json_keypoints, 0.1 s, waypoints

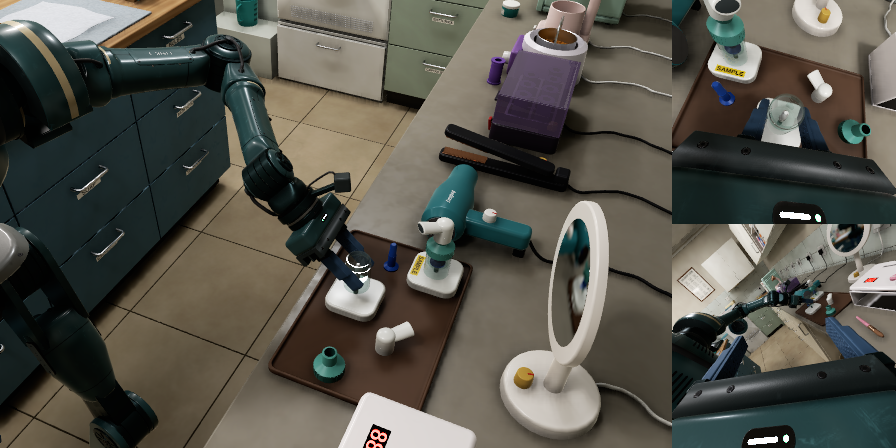R 407 -120 260, 8 99 -7, 92 -10 -38, 110. L 516 401 74, 71 19 -68, 26 -96 0, 41. Camera 881 -179 767, -44 61 -66, 80 60 3
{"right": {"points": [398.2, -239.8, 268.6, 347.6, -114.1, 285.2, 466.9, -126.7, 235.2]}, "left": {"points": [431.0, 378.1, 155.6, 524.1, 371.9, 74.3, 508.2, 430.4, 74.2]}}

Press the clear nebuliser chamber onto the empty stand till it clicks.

{"left": {"points": [430.8, 378.1, 134.3, 522.6, 376.6, 53.0, 509.3, 425.6, 52.9]}}
